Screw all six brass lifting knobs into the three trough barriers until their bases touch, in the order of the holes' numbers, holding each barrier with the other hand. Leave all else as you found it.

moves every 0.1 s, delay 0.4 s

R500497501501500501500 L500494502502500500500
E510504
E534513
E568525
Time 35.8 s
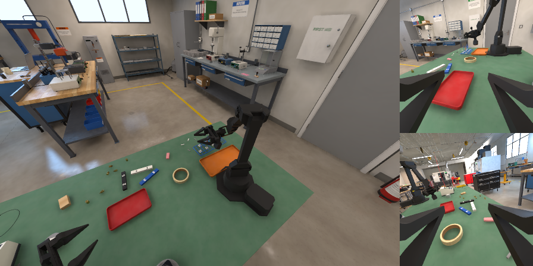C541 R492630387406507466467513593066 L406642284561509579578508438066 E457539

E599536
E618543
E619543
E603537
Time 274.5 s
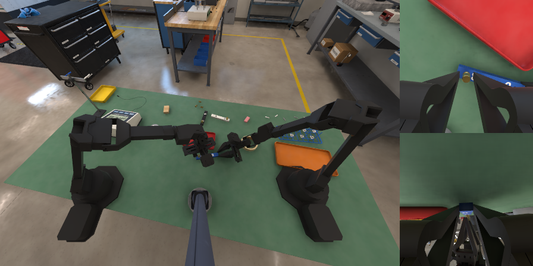C555 R520661328419556485518500402019 L495658327496600498585505552021 E500555

L505492501503423499500
L505492501503423499500
L504492501503423500500
L504492501503423500500
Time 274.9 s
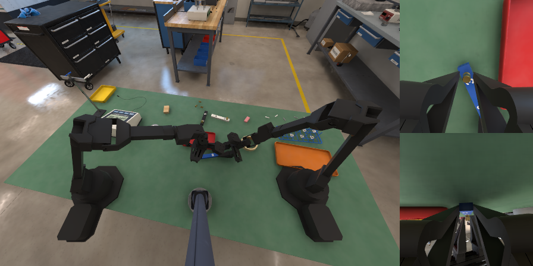C555 R520661328419556485518500402019 L494658326496600497512503599021 E500555

L504492501503423499500
L504491501503424499500
L504492501503423499500
L503491501503423499500
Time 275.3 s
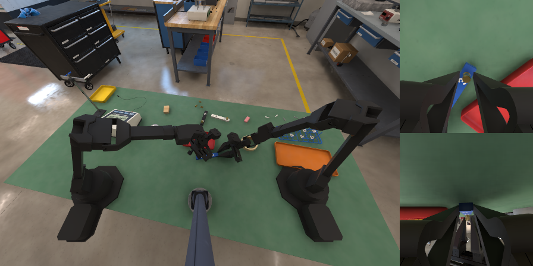C555 R520661328419556485518500402019 L495658326496600497430499572021 E500555

L503492501503423500500
L503491501503423500500
L503491501503423500500
L503491502503423499500
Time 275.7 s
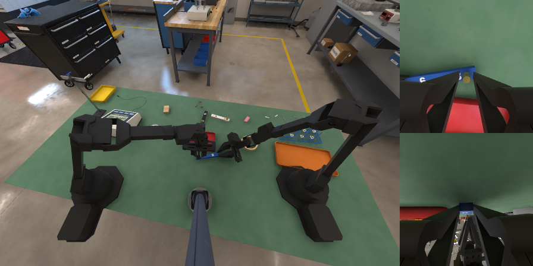C555 R520661328419556485518500402019 L495658326496600497401496490021 E500555

L503491502503428499500
L503491502503448499500
hold
hold
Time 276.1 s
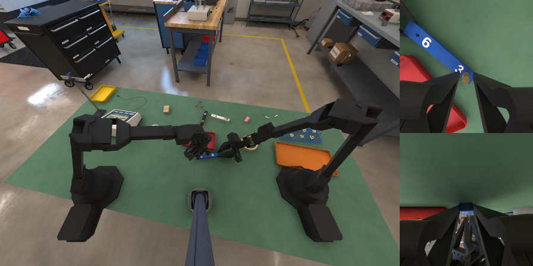C555 R520661328419556485518500402019 L495658326496600497446495416021 E500555

L503491502501497498500
L503491501501499498479
hold
hold
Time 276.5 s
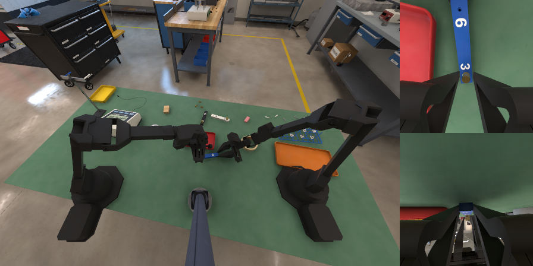C555 R520661328419556485518500402019 L495659326496600498508498400021 E500555

hold
L503491501500504498500
L503491501500524497500
L503491501499549497500
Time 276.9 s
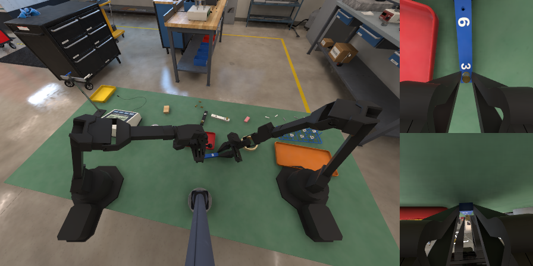C555 R520661328419556485518500402019 L495659327496600498511498401012 E500555

L503491501498566496500
L503491501498574496500
L503491501498576496500
L503491501498577496500
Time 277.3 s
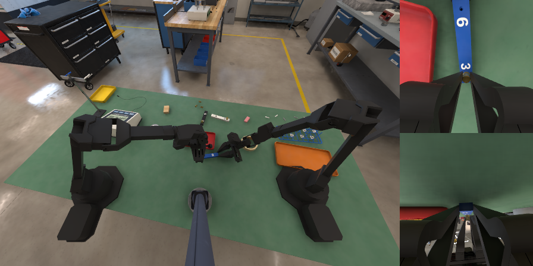C555 R520661328419556485518500402019 L495659327496600498503498400011 E500555

L503492501498576496500
L503492501498576496500
L503492501498576496500
L503492501498576496500
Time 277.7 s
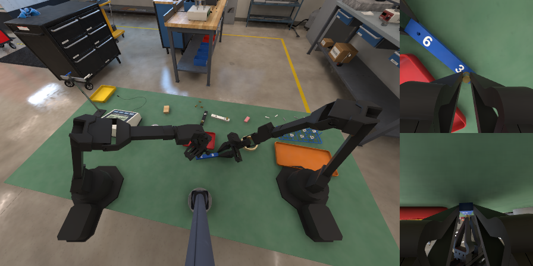C555 R520661328419556485518500402019 L495659327496600498430495429011 E500555

L503491501498577496500
L503491501498577496500
L503491501498576496500
L503491501498576496500
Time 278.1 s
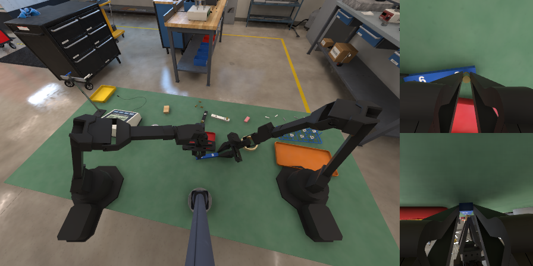C555 R520661328419556485518500402019 L495659327496600498401496510011 E500555

L503491501498576497500
L503491501498577497500
L503491501498577497500
L503491501498577497500
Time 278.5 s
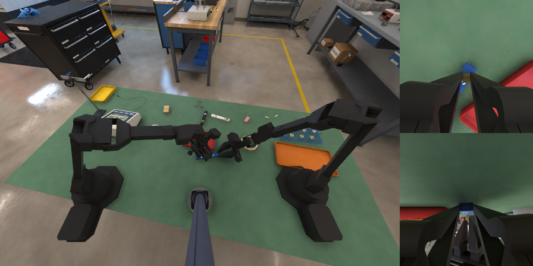C555 R520661328419556485518500402019 L495659327496600498446500584011 E500555

L504492501498577497500
L504492501498576497500
L503492501498577496500
L503491501498577496500
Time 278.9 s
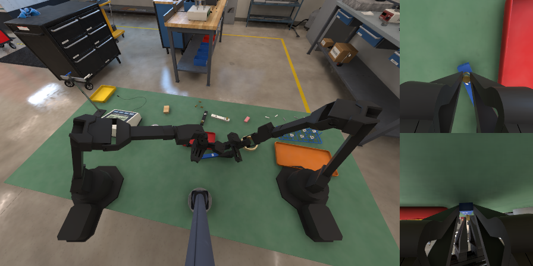C555 R520661328419556485518500402019 L495659327496600498532504595011 E500555

L503491501498577496500
L503491501498576496500
L503491501498576496500
L503491501499572496510
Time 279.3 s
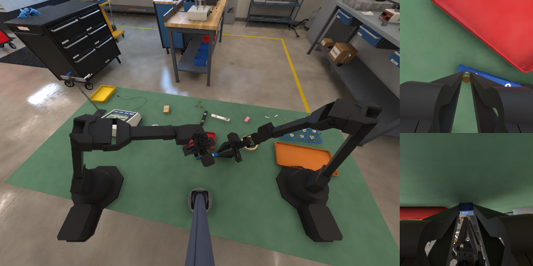C555 R520661328419556485518500402019 L495659327496600498594505534011 E500555

L503491501499552497500
L503491501500528497500
hold
L503491501501499498500
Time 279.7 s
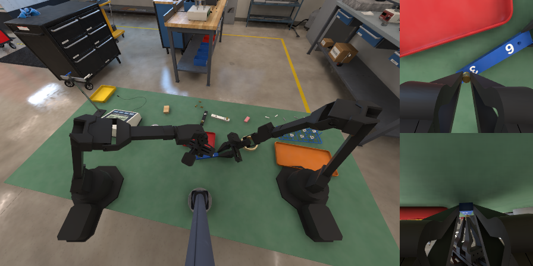C555 R520661328419556485518500402019 L495659327496600498585502448011 E500555

L503491501502476498500
L503491501502452499500
L503491500503434499500
L503491500503426499500
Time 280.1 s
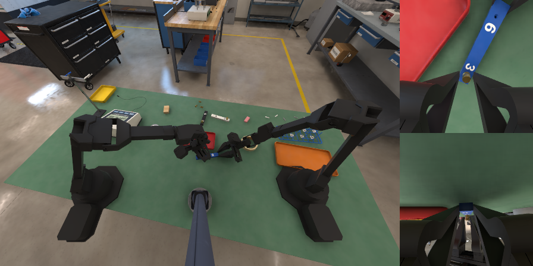C555 R520661328419556485518500402019 L495659327496600498554500416021 E500555

L503491500503423500500
L503491500503423500500
L503491500503424500500
L504491501503424499500
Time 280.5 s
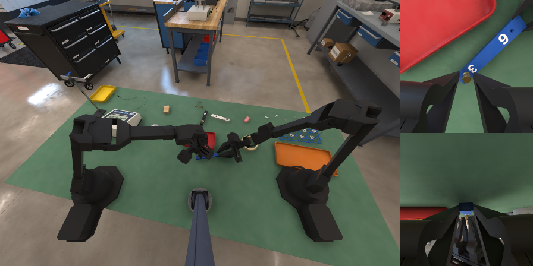C555 R520661328419556485518500402019 L495659327496600498584502446021 E500555

L505491501503423499500
L505491501503423499500
L504491501503423499500
L504491501503423499500
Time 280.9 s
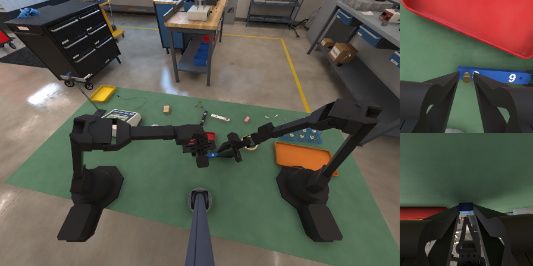C555 R520661328419556485518500402019 L494659327495600498595505532021 E500555

L504491501503423500500
L504491501503423500500
L504491501503423500500
L505491501503423499500
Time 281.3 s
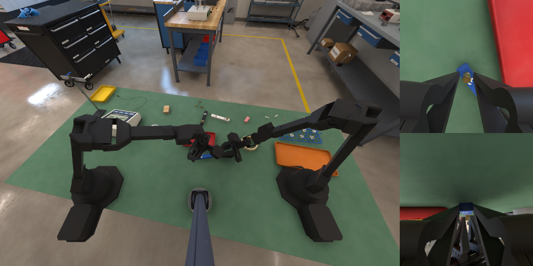C555 R520661328419556485518500402019 L494659327496600497534504594021 E500555

L505491501503423499500
L505491502504423499500
L504491502504423499500
L504491502504423499500
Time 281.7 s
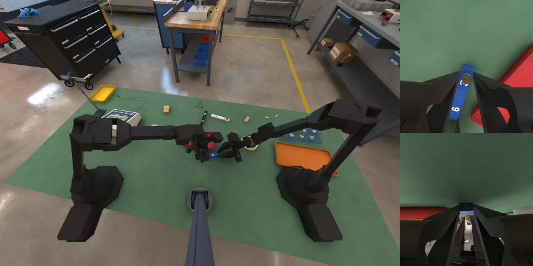C555 R520661328419556485518500402019 L494659326495600497448500585021 E500555

L504491502503423499500
L504491501503424499500
L503491501503424499500
L503491501503423500500
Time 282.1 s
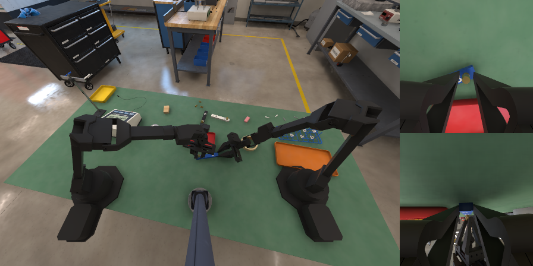C555 R520661328419556485518500402019 L494659326496600497401496512021 E500555

L503492501503423500500
L503491502503427500500
L503491502503448499500
L503491502502472498500
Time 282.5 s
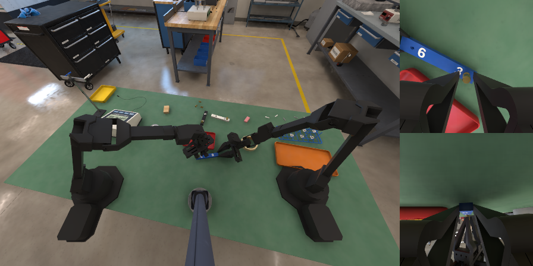C555 R520661328419556485518500402019 L495659326496600497428495431021 E500555

hold
hold
L503491501501499498479
hold
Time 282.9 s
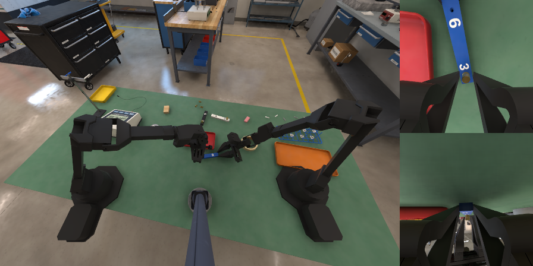C555 R520661328419556485518500402019 L495659326496600497502497400021 E500555

hold
hold
L502491501500504498500
L502491501500524498500
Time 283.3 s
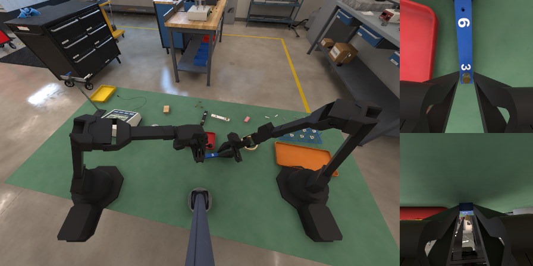C555 R520661328419556485518500402019 L495659327496600498511498401018 E500555

L502491501499549497500
L502491501499567497500
L502491501498574496500
L502491501498576496500
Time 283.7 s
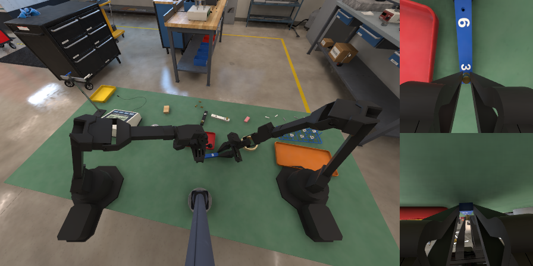C555 R520661328419556485518500402019 L495659327496600498510498401011 E500555

L503491501498576496500
L503491501498576496500
L503491501498576496500
L503491501498576496500
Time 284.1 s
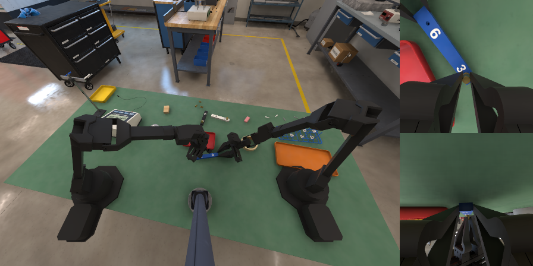C555 R520661328419556485518500402019 L495659326496600498447496415011 E500555

L503491501498576496500
L504491501498576496500
L504491501498577496500
L504491501498577496500
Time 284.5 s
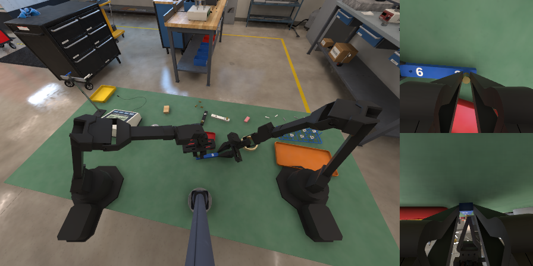C555 R520661328419556485518500402019 L495659326496600497401496488011 E500555

L504491501498577496500
L504491501498576496500
L504490501498576496500
L504491501498577496500
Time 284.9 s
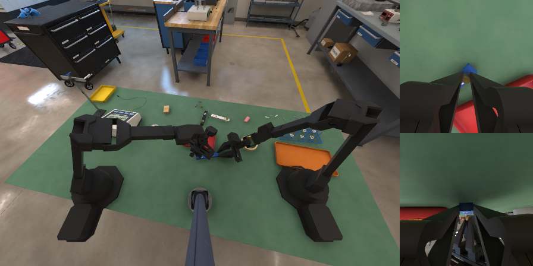C555 R520661328419556485518500402019 L494659326496600497428499570011 E500555

L504491501498577496500
L504491501498577496500
L504490500498577496500
L504491500498577496500
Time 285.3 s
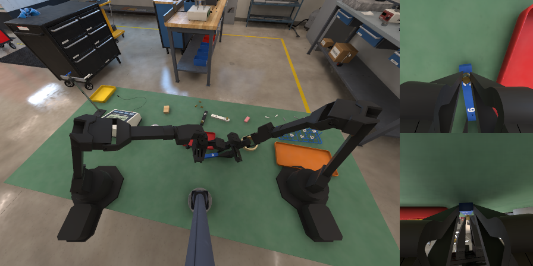C555 R520661328419556485518500402019 L494659327496600497509503600011 E500555

L504491500498577496500
L504491500498577496500
L504491500498576496500
L504491500498577496500
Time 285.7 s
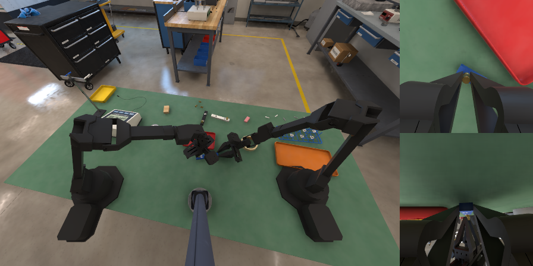C555 R520661328419556485518500402019 L494659327496600498584505554011 E500555

L503491500499573497510
L503491500499552497500
hold
hold
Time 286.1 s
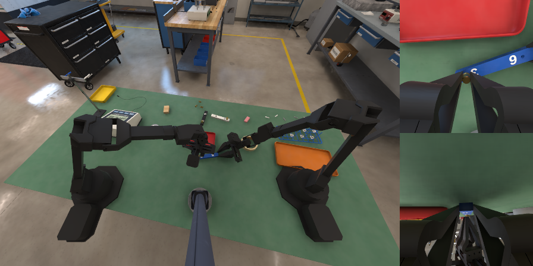C555 R520661328419556485518500402019 L495659327496600498595503468011 E500555

L504491500501499498500
L504491500501477498500
L504491500502452499500
L504491500503434499500
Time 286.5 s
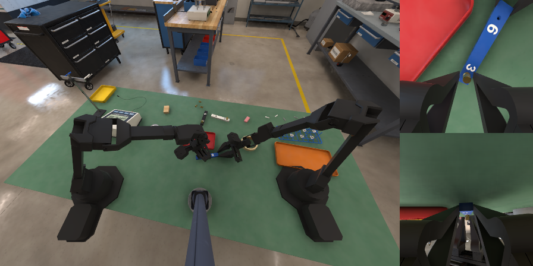C555 R520661328419556485518500402019 L495659327496600498556500417021 E500555

L504491500503426500500
L504491500503424500500
L504491500503423500500
L505491500503424499500
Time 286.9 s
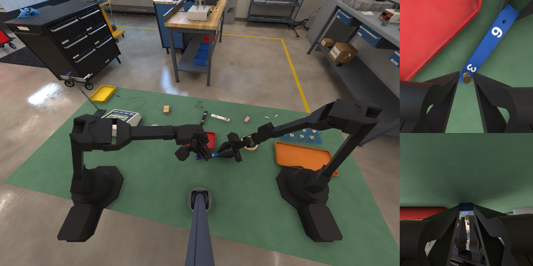C555 R520661328419556485518500402019 L495659327496600498572501430021 E500555

L505491501504423499500
L505491501504423499500
L505491501503423499500
L504491501503424499500
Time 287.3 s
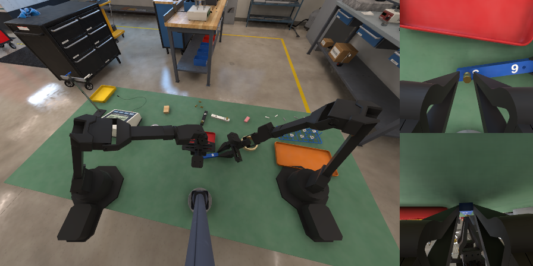C555 R520661328419556485518500402019 L494659327495600497599505510021 E500555

L504491501503423499500
L504491501503423499500
L504491501503423500500
L504491501503423500500
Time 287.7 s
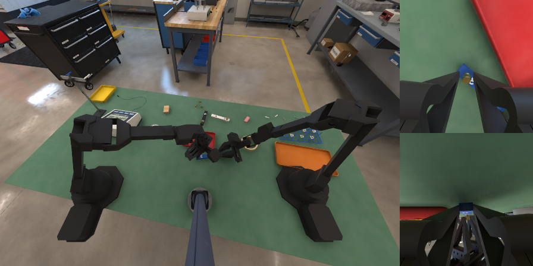C555 R520661328419556485518500402019 L494659327495600498554505584021 E500555

L504491501503424500500
L505491501503423499500
L505491501503423499500
L505491501504423499500
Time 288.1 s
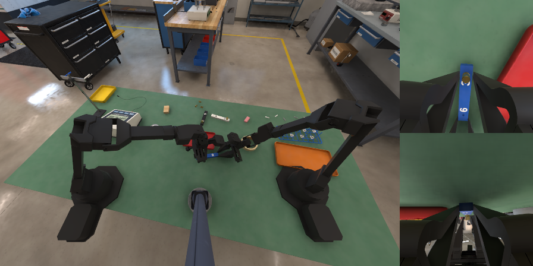C555 R520661328419556485518500402019 L494659327496600497468501595021 E500555

L505491502504423499500
L505491502504424499500
L504491501503424499500
L504491501503424499500
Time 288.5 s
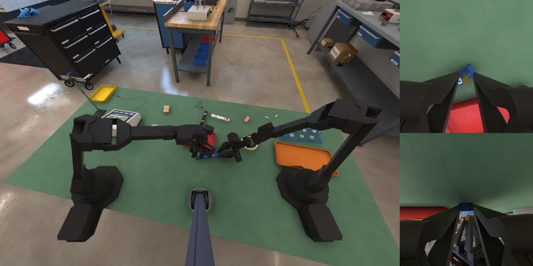C555 R520661328419556485518500402019 L494659326495600497406497534021 E500555

L504491501503423499500
L503491501503423500500
L503491501503427500500
L503491501502448499500
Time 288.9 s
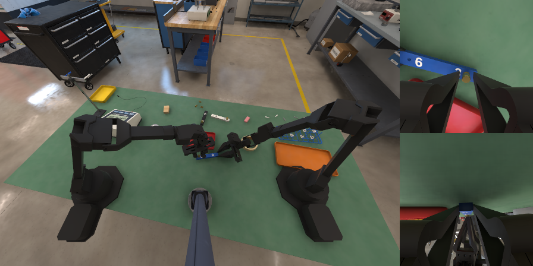C555 R520661328419556485518500402019 L495659327496600497415495448021 E500555

L503491501502472498500
hold
hold
L503491501501499498479
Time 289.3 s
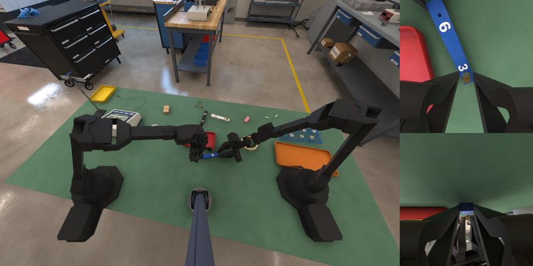C555 R520661328419556485518500402019 L495659327496600497487497401021 E500555

hold
hold
hold
L503491501501504498500
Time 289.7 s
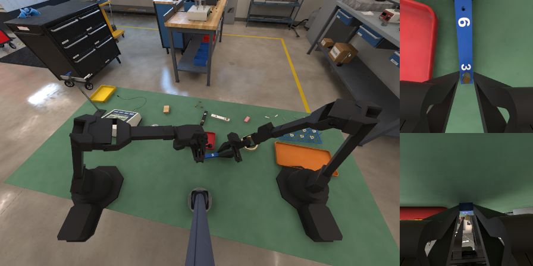C555 R520661328419556485518500402019 L495659327496600497511498401021 E500555

L503491501500525498500
L503491501499549497500
L503490501499567497500
L503490501498574496500
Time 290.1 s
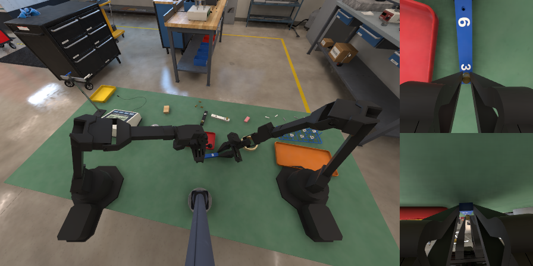C555 R520661328419556485518500402019 L495659327496600497511498401011 E500555

L503490501498576496500
L503490501498577496500
L503491501498576496500
L503491502498576496500
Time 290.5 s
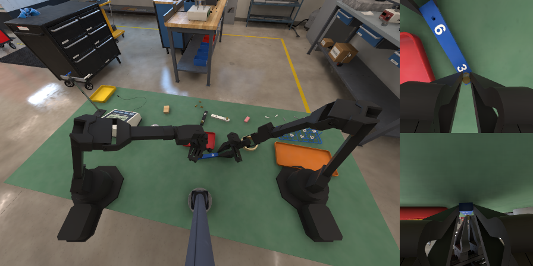C555 R520661328419556485518500402019 L495659327496600497458496410011 E500555

L503491502498577496500
L503491502498576496500
L503491502498577496500
L503491502498577496500
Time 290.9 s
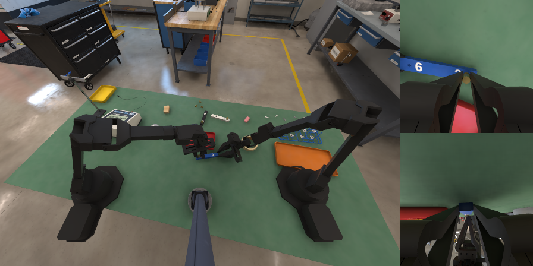C555 R520661328419556485518500402019 L495659326496600497403495477011 E500555

L503491501498576496500
L503490501498576496500
L504490501498576496500
L504491501498576496500
